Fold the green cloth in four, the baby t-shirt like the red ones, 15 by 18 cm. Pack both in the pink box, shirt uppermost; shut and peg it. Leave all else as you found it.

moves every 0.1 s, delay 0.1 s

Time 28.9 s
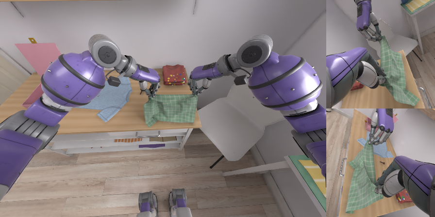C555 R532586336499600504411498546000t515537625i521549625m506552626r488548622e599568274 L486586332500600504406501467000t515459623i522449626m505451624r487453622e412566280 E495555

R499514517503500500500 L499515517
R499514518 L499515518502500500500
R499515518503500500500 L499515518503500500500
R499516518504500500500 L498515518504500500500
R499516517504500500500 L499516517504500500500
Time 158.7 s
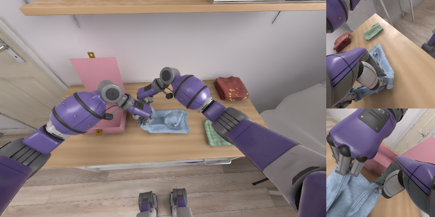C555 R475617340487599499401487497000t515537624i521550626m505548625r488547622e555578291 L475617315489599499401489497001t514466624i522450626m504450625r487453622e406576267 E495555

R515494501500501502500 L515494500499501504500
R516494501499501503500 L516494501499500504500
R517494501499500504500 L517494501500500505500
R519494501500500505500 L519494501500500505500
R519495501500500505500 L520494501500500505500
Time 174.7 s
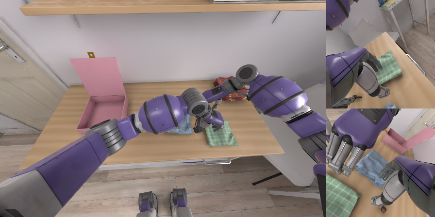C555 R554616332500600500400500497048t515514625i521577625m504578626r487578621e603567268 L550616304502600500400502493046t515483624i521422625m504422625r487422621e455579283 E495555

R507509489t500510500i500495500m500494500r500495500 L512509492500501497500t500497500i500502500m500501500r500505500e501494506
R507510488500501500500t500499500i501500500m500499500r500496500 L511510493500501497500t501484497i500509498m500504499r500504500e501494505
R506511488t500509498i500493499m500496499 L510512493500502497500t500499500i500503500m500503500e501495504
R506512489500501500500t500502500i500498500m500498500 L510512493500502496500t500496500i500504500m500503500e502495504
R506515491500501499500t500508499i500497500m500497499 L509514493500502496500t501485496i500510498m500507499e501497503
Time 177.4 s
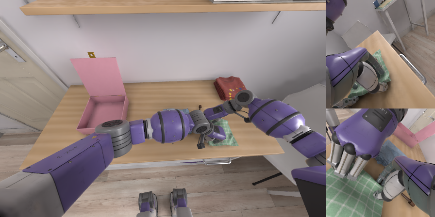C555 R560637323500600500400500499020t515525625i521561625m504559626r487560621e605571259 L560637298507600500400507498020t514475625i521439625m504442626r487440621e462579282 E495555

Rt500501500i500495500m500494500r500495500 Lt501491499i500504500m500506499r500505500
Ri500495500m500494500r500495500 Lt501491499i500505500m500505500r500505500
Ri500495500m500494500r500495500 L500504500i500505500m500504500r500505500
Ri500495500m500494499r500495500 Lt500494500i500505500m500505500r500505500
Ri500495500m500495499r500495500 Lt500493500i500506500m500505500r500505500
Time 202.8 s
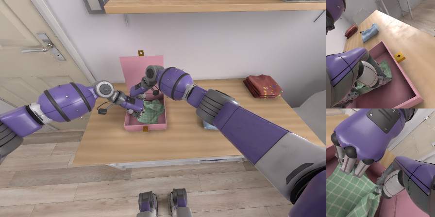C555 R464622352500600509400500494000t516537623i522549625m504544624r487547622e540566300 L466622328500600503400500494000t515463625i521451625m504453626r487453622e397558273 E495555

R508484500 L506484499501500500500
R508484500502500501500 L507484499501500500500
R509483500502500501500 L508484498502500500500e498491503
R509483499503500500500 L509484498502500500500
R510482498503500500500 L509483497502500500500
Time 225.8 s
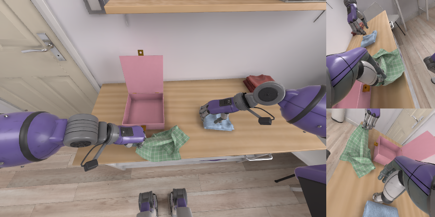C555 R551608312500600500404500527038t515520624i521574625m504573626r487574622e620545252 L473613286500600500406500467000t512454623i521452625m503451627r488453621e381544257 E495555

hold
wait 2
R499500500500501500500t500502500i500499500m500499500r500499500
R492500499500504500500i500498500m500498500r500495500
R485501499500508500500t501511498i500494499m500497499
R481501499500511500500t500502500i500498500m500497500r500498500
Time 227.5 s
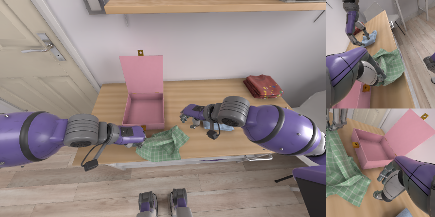C555 R524613310500600500436500576028t515525625i521568625m504568625r487569622e607570257 L473613286500600500406500467000t512454623i521452625m503451627r488453621e381544257 E495555

R475514500500513500500
R476518500500512500500
R481519500500511500500 L500500500
R487520499500509500500
R493519500501506500500
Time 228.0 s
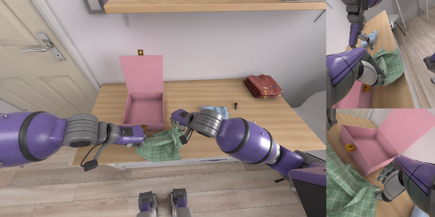C555 R513622310500600499453500588028t515525625i521568625m504568625r487569622e593584257 L473613286500600500406500467000t512454623i521452625m503451627r488453621e381544257 E495555

R497518500501503500500
R498519500
R499518499
R500517500
R500510500
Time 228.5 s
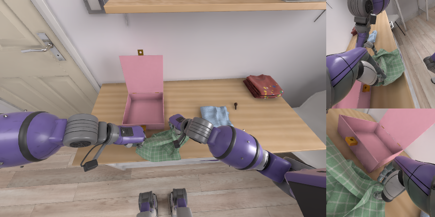C555 R512631310500600500456500590028t515525625i521568625m504568625r487569622e591587254 L473613286500600500406500467000t512454623i521452625m503451627r488453621e381544257 E495555

hold
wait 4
R501500501
hold
hold
hold
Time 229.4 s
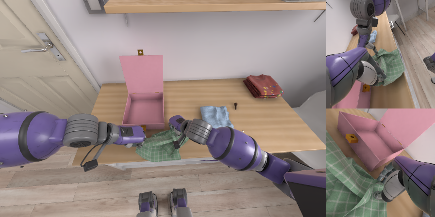C555 R513632310500600500456500590028t515525625i521568625m504568625r487569622e591587253 L473613286500600500406500467000t512454623i521452625m503451627r488453621e381544257 E495555

Rt500506500i500495500m500495500r500495500
hold
Ri500495500m500495500r500495500
Rt500505500i500495500m500495500r500495500
Rt500505500i500495500m500495500r500495500
Rt500505500i500495500m500494500r500495500
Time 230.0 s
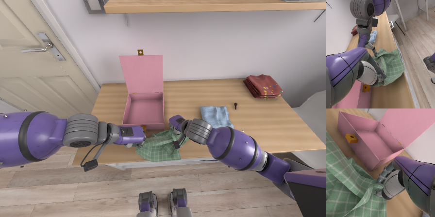C555 R513632310500600500456500590012t515533625i521561625m504560626r487561622e591587253 L473613286500600500406500467000t512454623i521452625m503451627r488453621e381544257 E495555

Rt500505500i500495500m500494500r500495500
Rt500505500i500495500m500494500r500495500
Rt500505500i500494500m500494500r500495500
Rt500505500i500494500m500494500r500495500
Rt500506500i500494500m500494500r500495500
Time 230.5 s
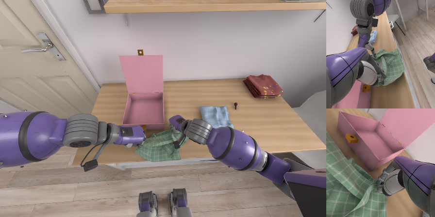C555 R513632310500600500456500590000t515540625i521553626m504551626r487553622e591587253 L473613286500600500406500467000t512454623i521452625m503451627r488453621e381544257 E495555

Rt500506499i500493498m500495499r500494500
Rt500507499r500495500
Rt502518493i499488496m501495497
Rt504533483i497479491m501491495
Rt506543472i496472485m501487492
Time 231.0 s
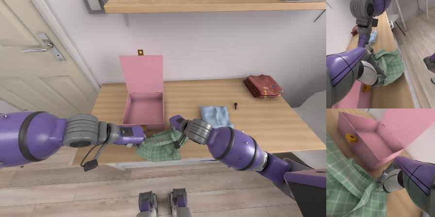C555 R513632310500600500456500590000t514544625i522551626m504547625r487547622e591587253 L473613286500600500406500467000t512454623i521452625m503451627r488453621e381544257 E495555

Rt507542474
Rt507540476
hold
Rt507537477m501488493
hold
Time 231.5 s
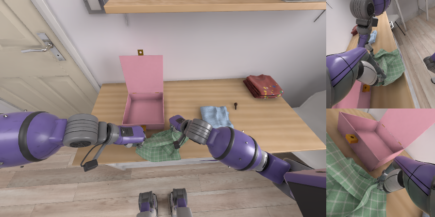C555 R513632310500600500456500590000t514548623i523551626m504546625r487547622e591587253 L473613286500600500406500467000t512454623i521452625m503451627r488453621e381544258 E495555

R500500500
hold
hold
hold
hold
R501494500
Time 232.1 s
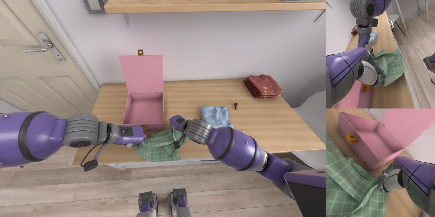C555 R513632310500600500456500590000t514549623i523551626m504545624r487547622e591587253 L473613286500600500406500467000t512454623i521452625m503451627r488453621e381544257 E495555

R502489499
R502484499
R503483499
R504482499
R506481499499498500500
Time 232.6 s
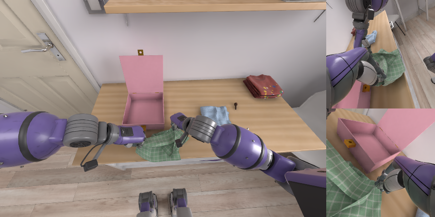C555 R514625310500600500456499590000t514550623i523551626m503546624r487547622e593585255 L473613286500600500406500467000t512454623i521452625m503451627r488453621e381544258 E495555

R507479500500495500500e512486509
R509478500500492500500e516482509
R510480499500491499500e516481507
R510481499499492500500e516481505
R510482500500493500500
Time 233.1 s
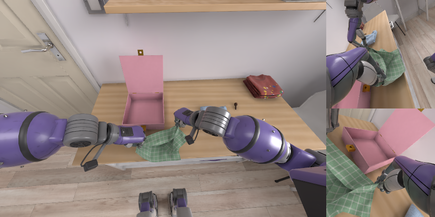C555 R519614309500600500445500584000t513550623i523552626m503545624r487547622e600577258 L473613286500600500406500467000t512454623i521452625m503451627r488453621e381544258 E495555

R510485499500493500500
R510487500500493500500
R509490500499495500500
R505494500499497500500
Rt507533478
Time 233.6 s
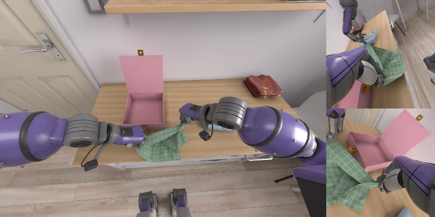C555 R523608309500600500437500578000t514552622i523552626m503546625r487547622e606570259 L473613286500600500406500467000t512454623i521452625m503451627r488453621e381544257 E495555

hold
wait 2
R501496500500499500500 L499495503
R501491500500497500500 L498489506500499500500
R501488500500496500500 L498486508
R500488500500496500500 L498486509
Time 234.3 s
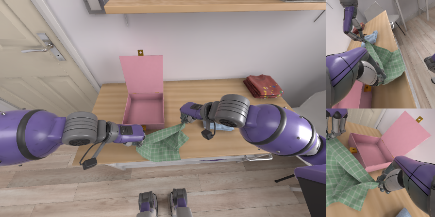C555 R523606309500600500435500576000t514552622i523552626m503546625r487547622e607568260 L472610287500600500406500466000t512454623i521452625m503451627r488453621e381542258 E495555

R500487500500496500500 L498485509500499500500
R500486500500496500500 L498483509
R500484500500496501500 L497482510500499500500
R500482501500495501500 L497480511
R501481500500494500500 L497479510500498500500
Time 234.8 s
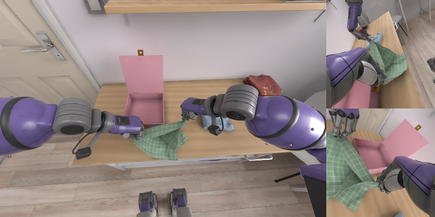C555 R523598309500600500429500571000t514552622i523552626m503546625r487547622e608564263 L471601292500600500406500465000t512454623i521452625m503451627r488453621e380537258 E495555

R501480500500494500500 L498477510
R500479500500495500500 L498477510
R500479501500496500500 L498476510500499500500
R500478501499496500500 L497475510500498500500e500486502
R500478500499497500500 L497475509
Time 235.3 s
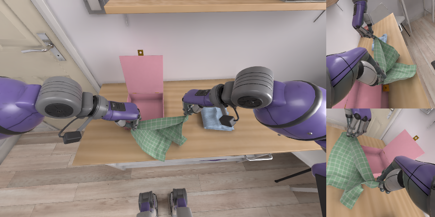C555 R523587309500600500423500564000t514552622i523552626m503546625r487547622e609560267 L470589297501600500407500463000t512454623i521452625m503451627r488453621e380532259 E495555

R500477501500497500500 L498476508500498501500
R500478501500497500500 L498476508
R500479502500497500500 L498477508500499500500
R499480501500497500500 L498478507500499500500
R500481501 L498479506
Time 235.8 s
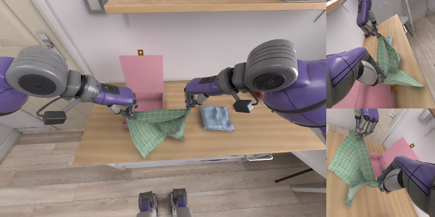C555 R523576310500600500420500560000t513552622i523552626m503546625r487547622e607556272 L469577302500600500408500461000t512454623i521452625m503450627r488453621e380527260 E495555

R500482501500498500500 L499481505500499500500
R500484501499498500500 L499483504
R500485501499498500500 L499484504500499500500
R500485501500498500500 L499484504500498500500
R500486501500498500500 L499485504
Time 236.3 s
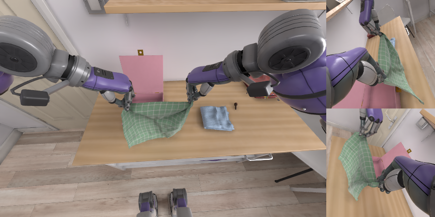C555 R523567310500600500418500557000t514552622i523552626m503546625r487547622e606553276 L468567304500600500409500460000t512454623i521452625m503450627r488453621e380523260 E495555

R500492501 L499491502
Lt509464477
hold
hold
hold
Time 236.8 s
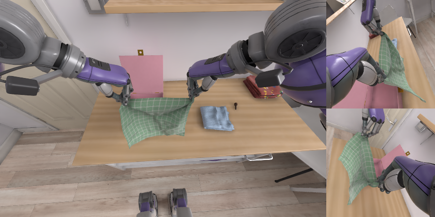C555 R523564310500600499417500556000t514552622i523552626m503546625r487547622e605552277 L468564305500600500409500459000t512454623i521452625m503450627r488453621e381523261 E495555

hold
hold
hold
hold
hold
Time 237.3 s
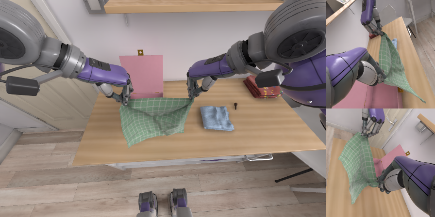C555 R523564310500600499417500556000t514552622i523552626m503546625r487547622e605552277 L468564305500600500409500459000t512454623i521452625m503450627r488453621e381523261 E495555

hold
hold
hold
hold
hold
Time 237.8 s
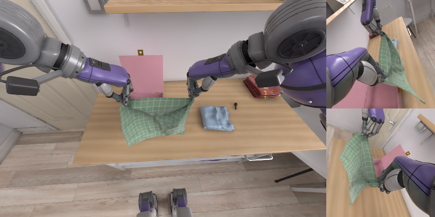C555 R523564310500600499417500556000t514552622i523552626m503546625r487547622e605552277 L468564305500600500409500459000t512454623i521452625m503450627r488453621e381523261 E495555

hold
hold
hold
hold
B498498500
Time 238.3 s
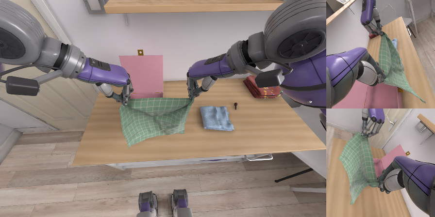C555 R523564310500600499417500556000t514552622i523552626m503546625r487547622e605552277 L468564305500600500409500459000t512454623i521452625m503450627r488453621e381523261 E495555

B489493500
B476485500
R503499496501500500500 B463477500
B454471501
B452470501
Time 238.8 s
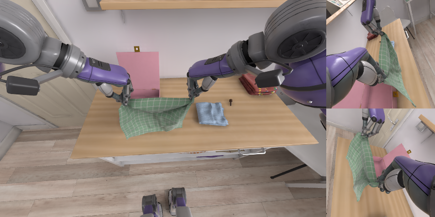C555 R523564310500600500417500556000t514552622i523552626m503546625r487547622e606552277 L468564305500600500409500459000t512454623i521452625m503450627r488453621e381523260 E495555

B457473500
B467480500
B482489500
hold
R497501504 B502498500
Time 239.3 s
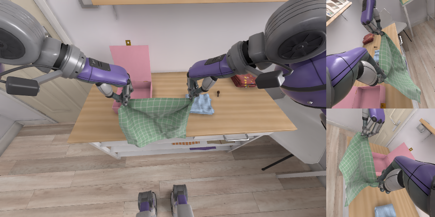C555 R523564310500600500417500556000t514552622i523552626m503546625r487547622e605552278 L468564305500600501409500459000t512454623i521452625m503450627r488453621e380523261 E495555

B502496500
B501493500
B500490500
B499487500
B499485500
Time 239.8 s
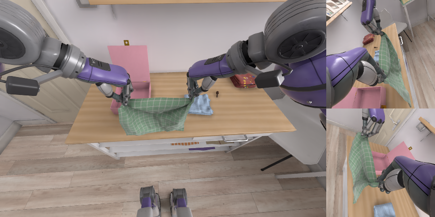C555 R523564310500600500417500556000t514552622i523552626m503546625r487547622e606552277 L468564305500600500409500459000t512454623i521452625m503450627r488453621e381523261 E495555

L501500500 B500483500
B500480500
B500477500
B500476500
B500474500
